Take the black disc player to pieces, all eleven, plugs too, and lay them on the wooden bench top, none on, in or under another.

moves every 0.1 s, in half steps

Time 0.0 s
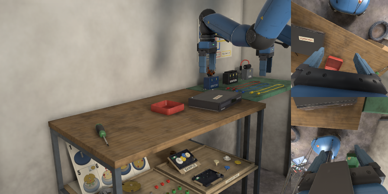C514 R643568594500600500558500582094e685534531 L567558569500600500442500418094e598517497

hold
B502500499
B506501495
B512503490
B517504486
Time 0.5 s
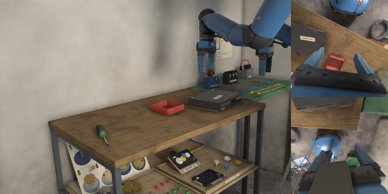C514 R642568595499600500559500580094e684534532 L566557572500600500441500420094e596517500

B523505482
B527505478
B531506475
B533507473
B535507472
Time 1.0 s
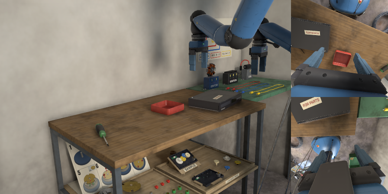C514 R637568605500600500566500575094e674534536 L559558588500600500433500425094e583517512

B535507472
B535507472
B533506472
B531506474
B528506477
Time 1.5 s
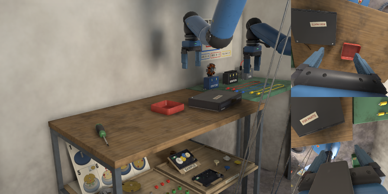C514 R633568615500600500574500567094e663534544 L554558607500600500426500433094e570517529

B524505481
L501498498 B519503485
B514503489
B508502493
hold
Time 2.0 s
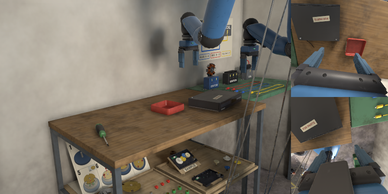C514 R632568620500600500577500564094e657534548 L552558616500600500423500436094e564517538

hold
hold
hold
hold
hold
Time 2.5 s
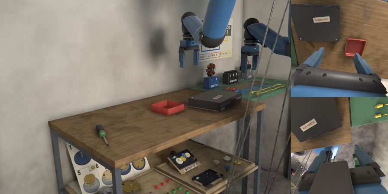C514 R632568620500600500577500564094e657534548 L553558615500600500423500436094e564517538

L479506483500484500461
L457510462500466500500
L437516444500454500500
L427520435500446500500
L422522432500440500500
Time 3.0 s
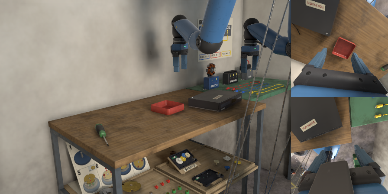C514 R632568620500600500577500564094e657534548 L538562602500600500453500412071e560522529

L420522432500440500500
L420522434498440501500
L422522434498440501500
L424522433500442500500
L422522432500442500500
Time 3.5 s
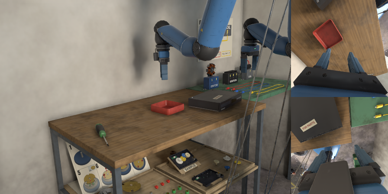C514 R632568620500600500577500564094e657534548 L516568584501600500509500400055e555527517

L422520432499440502500
L420520432499440502500
L422522434500442500500
L422522434500440500500
L422520434498440501500
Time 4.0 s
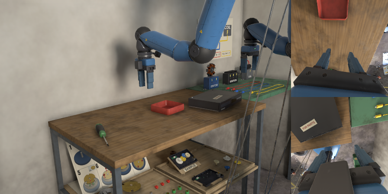C514 R632568620500600500577500564094e657534548 L494574565501600500562500422055e550529509

L422520432498442501500
L420520434501442502500
L420520434501440502500
L422520432499440502500
L422522432498442501500
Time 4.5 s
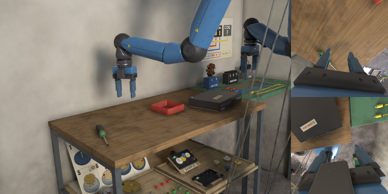C514 R632568620500600500577500564094e657534548 L472580546500600500595500468055e541527505

L420522434500442500500
L422520434501442502500
L425518437499444502500
L431518442498448501500
L447518456501460502500
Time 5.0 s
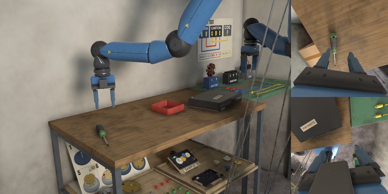C514 R632568620500600500577500564094e657534548 L452586529501600500598499520055e528521502

L465518470501472502500
L481524484501486502500
L495528495498496501500
L500518500
L498506501501500502500
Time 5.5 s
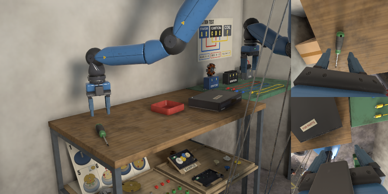C514 R632568620500600500577500564094e657534548 L449591526500600500596500529055e523519502

L500502500
hold
L500500500
hold
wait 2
L503518487500498500500
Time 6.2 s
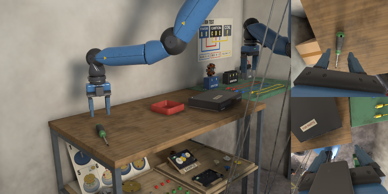C514 R632568620500600500577500564094e657534548 L449592526500600500596500529055e523519501

L507538473500494500500
L510554468499492498500
L509562471500492500500
L506558482
L501548496
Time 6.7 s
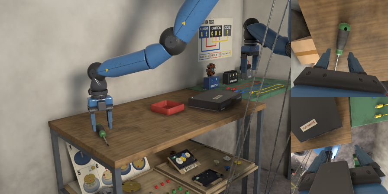C514 R632568620500600500577500564094e657534548 L451606519500600500594500535055e522519499

L498536501
L500524500
L500512500
hold
hold
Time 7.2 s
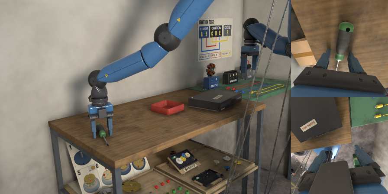C514 R632568620500600500577500564094e657534548 L450612520500600500594500535055e518515501

hold
hold
L500500500500500500460
L500500500500500500460
L500498500500500500460
hold
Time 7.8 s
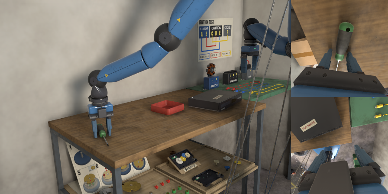C514 R632568620500600500577500564094e657534548 L450612520500600500594500535039e518515501

L502500499500500500460
L500500500500500500468
L500500500
hold
L500490500
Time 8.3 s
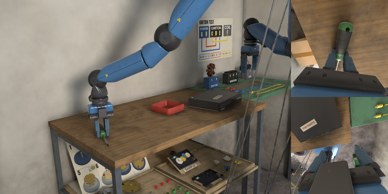C514 R632568620500600500577500564094e657534548 L450612520500600500594500535026e518515500

L500472500
L502452499
L502438499
L502440499
L500454500
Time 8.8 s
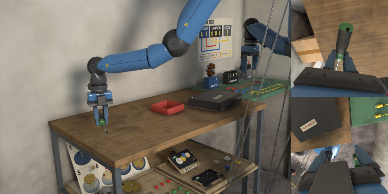C514 R632568620500600500577500564094e657534548 L451598520500600500594500535026e525521499

L500472500
hold
L500498500
L500498500
hold
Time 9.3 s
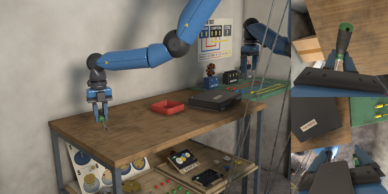C514 R632568620500600500577500564094e657534548 L450596520500600500594500535026e526521498

R493498498501500502460 L513496509501504498500
R476494496502500508500 L535492524505512495500
R459490492502500514500 L558488540510522489500
R443486488498500517500 L577484554513528486500
R434482485495500520500 L587482562515530486500
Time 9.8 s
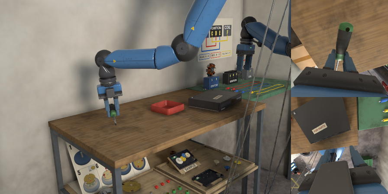C514 R621566618490599500576508564057e657534548 L464593530508599507598491517026e533525499

R429482484492502523500 L589482563517532487500
R427482484490502523500 L590482565517532487500
R427480484487500522500 L592482564517530487500
R427480482485500521500 L589480563520530489500
R426480480482500519500 L589480563522530488500
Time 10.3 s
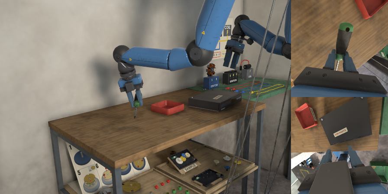C514 R602561613470595489573530561054e655535554 L489588547522596519597480486026e545530499

R428480480482498517500 L589480563522530490500
R429480482482498517500 L589480563522530490500
R429478482481498515500 L587480564525530491500
R429478482478496512500 L590480565525530491500
R430480479478494512500 L589480563525528491500
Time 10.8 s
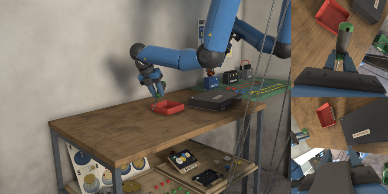C514 R582555607459587471567550556054e649534563 L513582565537588530587479455026e555532498

R431480481480496511500 L587480564527528493500
R433480483483496513500 L587480564528526495500
R436480484485498514500 L587478564528526495500
R446484485489500513500 L589478563528524495500
R460490488492500510500 L589478563530524496500
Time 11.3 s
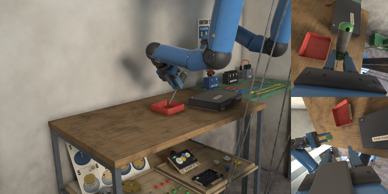C514 R565551603451577459559564549054e643533569 L538577582549577540572490431026e561533498

R470500489495500505500 L577480556528522497500
R478510489 L559484544522516496500
R487514491 L538490527514508498500
R495506495501500502500 L516494512
L502498501502500499500
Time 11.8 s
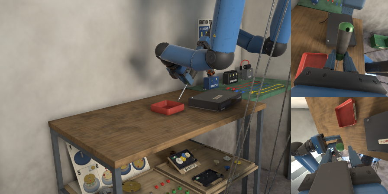C514 R561552601449575458558566548054e642532569 L549574590554571545564500423026e563533498

R502500499
L500500500
R495508497
R487520489
R478532481
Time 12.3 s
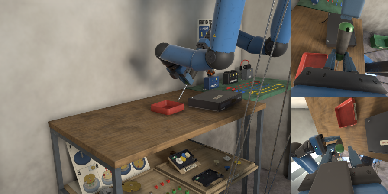C514 R559556599449575458557566548054e642533568 L549574590554571545564500423026e563533498

R473538476
R472542474
R472544474
R475540476
R480532480
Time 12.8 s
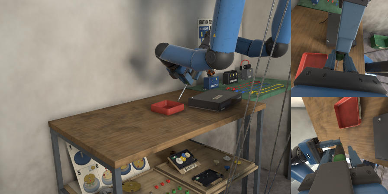C514 R551567592449575458558566548054e642533566 L549574590554571545564500423026e563533498

R486520487
R495508495
hold
R500500500
hold
R500500500500500500460
R500498500500500500460
R500498500500500500460
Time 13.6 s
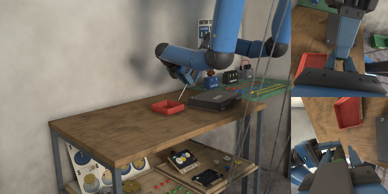C514 R550569591449575458558566548054e641533566 L549574590554571545564500423026e563533498

hold
hold
R502500499500500500460
R499500498500500500469
hold
hold
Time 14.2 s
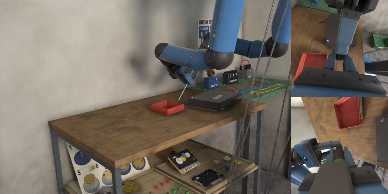C514 R550569591449575458557566549030e641533566 L549574590555571545564499423026e563533498

hold
L500498500501500502524
hold
hold
hold
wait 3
